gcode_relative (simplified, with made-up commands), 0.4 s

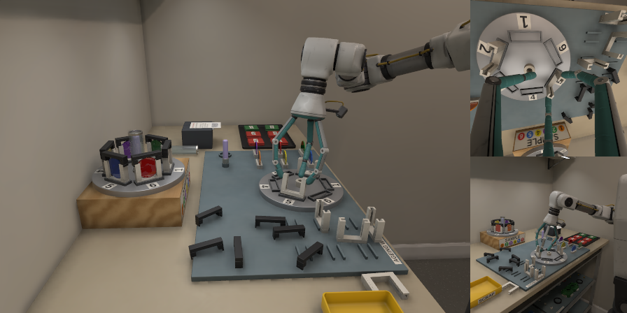R 512 -152 75, 14 20 -97, 46 85 24, 63, tips 0 -37 200, 33 19 199, -34 19 199. Base. Camera 679 570 414, -2 -93 -37, -100 2 0

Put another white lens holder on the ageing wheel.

G91 G1 X4.8 Y2.9 Z-2.6 A-3.2 B2.9 C-0.1 S48.7
M100 (middle) 1.1 0.1 0.2
